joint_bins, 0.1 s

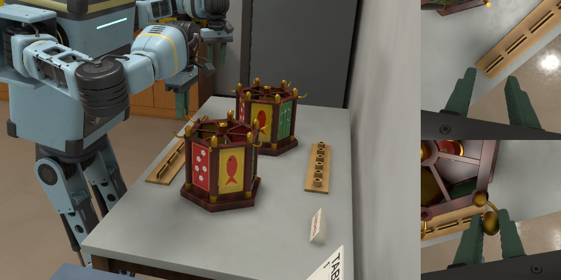R joints 93 32 -78 118 89 -100 88, 361 -104 269, 0 0 -100, -5 -100 0, 19. L joints 99 86 -81 129 95 -96 -12, 306 396 284, 1 0 -100, -82 -57 -1, 36. Torso joints 509. Base. Camera 765 -1131 690, -27 87 -42, 95 30 0

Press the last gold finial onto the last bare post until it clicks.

129 112 127 117 126 128 133 0 128 129 128 128 128 128 127 83 128 128 128 128
